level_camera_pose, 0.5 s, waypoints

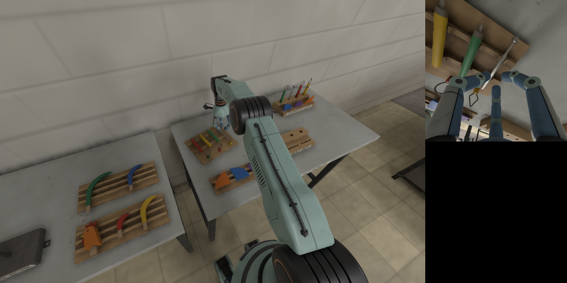R 53 661 666, 8 99 -10, 80 0 60, 23, tips 0 -20 147, 16 10 146, -16 10 146. Base. Camera 720, 0 76 65, 100 0 0
R513665416508599490580500560023t500500500i500500500m500500500 B500500500

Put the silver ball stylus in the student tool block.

R513673416508599490579500561023
